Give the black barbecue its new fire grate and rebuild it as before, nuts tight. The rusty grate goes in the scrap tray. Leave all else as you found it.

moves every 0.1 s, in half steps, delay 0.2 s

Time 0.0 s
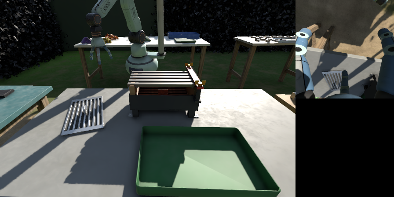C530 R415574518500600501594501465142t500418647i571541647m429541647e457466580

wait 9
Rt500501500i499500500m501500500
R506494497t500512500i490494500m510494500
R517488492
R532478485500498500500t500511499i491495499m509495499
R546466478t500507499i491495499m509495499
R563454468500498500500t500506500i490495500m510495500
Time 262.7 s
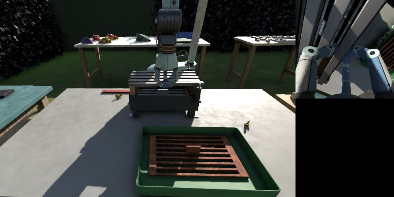C530 R519571402500599514495514401012t500478645i506508640m495508640e530468469

R492500497
R494502497
R496506498
R498504498
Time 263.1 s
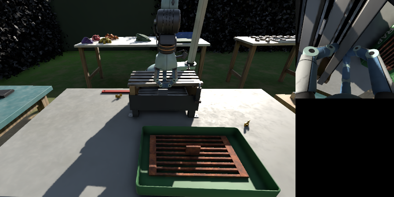C530 R518571402500599514495514401012t500478645i506508641m495508641e530468469

R498502498
hold
hold
R500500500
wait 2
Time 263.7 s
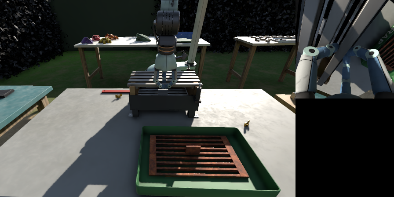C530 R517572402500599514495514401012t500478645i506508641m495508641e530468468

hold
Rt500524487i484487487m516487486
Rt500515493i494493495m506493495
Rt500502499i509502503m491502503
Rt500495501i517506506m482506506
Rt500494501i519507506m480507506
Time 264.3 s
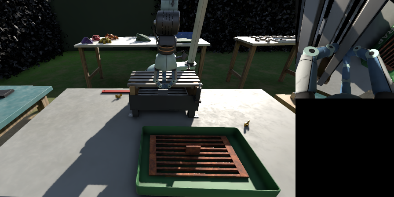C530 R517572402500599514495514401012t500478645i506508641m495508641e530468469

Rt500495501i518505504m482505504
Ri506501501m494501501
Rt500497501i500499500m500499500
R500498500t500497501
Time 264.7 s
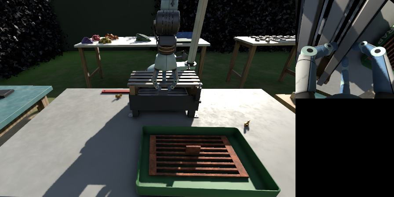C530 R517572401500599514495514401035t500474646i521514646m478514646e530468469

R498492500
R498480500t500497501
R500466500
R500460500t500501500
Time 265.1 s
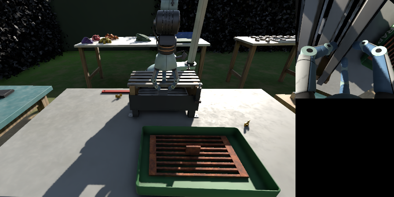C530 R517571401500599514495514401039t500473647i524513647m476514647e530468469

R500470500
R500482500
R500492500
hold
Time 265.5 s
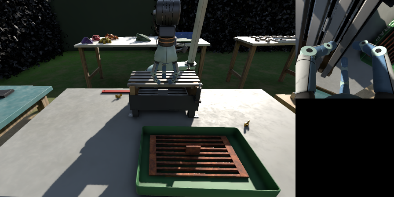C530 R517565401500599514495514401040t500472647i524513647m476513647e530466472

hold
Rt500499500i501501500m499501500
Rt500488503i510506503m490506503
Rt500472505i527516505m473516505
Rt500456501i539523501m461523501
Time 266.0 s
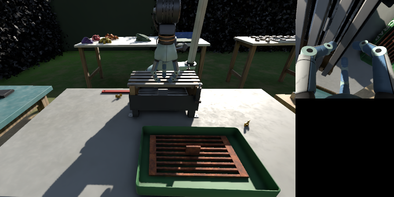C530 R517563401500599514495514401040t500472647i524514647m476514647e530466472

Rt500460497i537522497m463522497
Ri525514495m476514495
Rt500486496
Rt500493498
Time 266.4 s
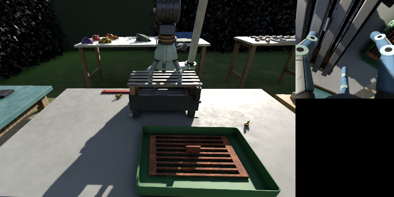C530 R517563401500599514495514401131t500426649i564537649m436537649e530466472

Ri501501499
Rt500499500
R498498502t500511501i492496500m507496500
R491494509t500514500i490494500m510494500
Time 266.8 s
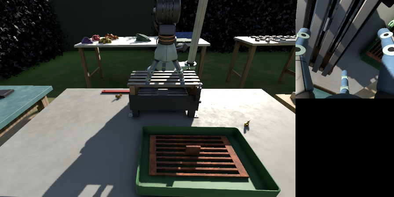C530 R517563401500599514495514401142t500417646i571541647m430541647e530466472

R480490520i490494500
R466482537498500500500t500508499i491495499m508495499
R451476554496500500500t500506500i491495500m509495500
R435476570496500500500t500505500i490494500m509495500
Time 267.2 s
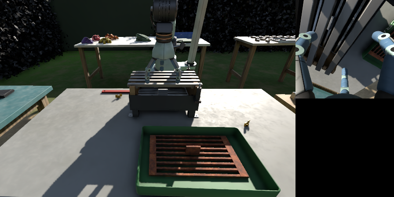C530 R515562404500599514495514401125t500430647i561535647m439535647e530465474

R422482583496500502500t500505500i490494500m510494500
R417488589496500502500t500506500i490494500m509495500
R415490590496500502500t500508500i490494500m509495500
R413492590496500502500t500508500i490494498m510494500
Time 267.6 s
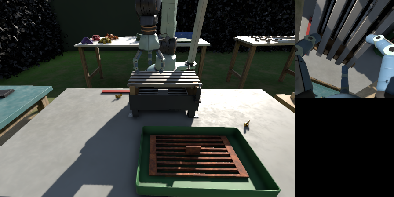C530 R501557418500599510495510401104t500437647i550529647m449530647e531460487

R413496592496500502500t500509500i490494495m510494497
R415502590496500502500t500508500i490494490m510494492
R415510590496500502500t500508500i490494488m510494488
R420520585496500502500t500511495i496498494m509495489
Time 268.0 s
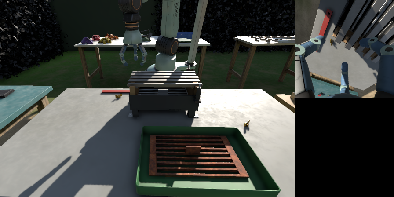C530 R480556441501600505495505400076t500448647i536521644m462522645e535458496

R426534577t500512492i496498495m504498494
R438552566498498502500t500512489m502499497
R451570550t500510492i498499499m501499499
R471580529500500502500t500510498i492495496m509495495
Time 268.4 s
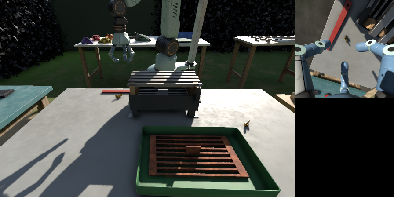C530 R464561459501600501495501400053t500461641i528516634m472516634e534458495

R487588515t500499501i500500499m500500499
R495588506t500500497i501501500
R500588500t500496499
R500588498t500500497m498501501
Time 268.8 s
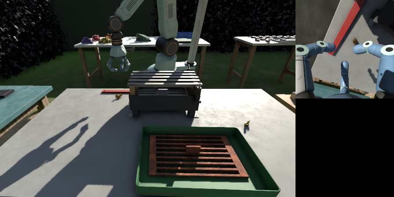C530 R459577465501600500496500400040t500470637i524514631m477513631e523460489

R500586500
R502580500
R500564500t500501499
R500544502
